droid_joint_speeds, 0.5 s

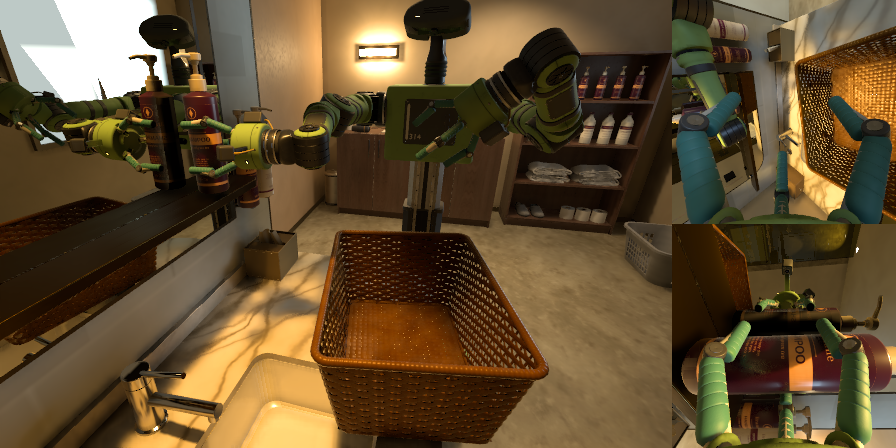R joints 95 8 -121 25 -148 98 -20, 667 -423 1235, 8 -100 -2, 47 2 88, 82. L joints 85 13 -44 53 -76 102 -113, 554 2 1226, -21 -72 -66, -43 67 -61, 102. Torso joints 798. Camera 1227 17 1357, -88 -25 -40, -27 96 -1

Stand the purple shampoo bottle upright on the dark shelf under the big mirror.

[-0.01, 0.00, -0.01, -0.03, 0.00, -0.01, -0.01, 0.29, 0.00, 0.00, 0.00, 0.00, 0.00, 0.00, 0.00, 0.00, 0.000]
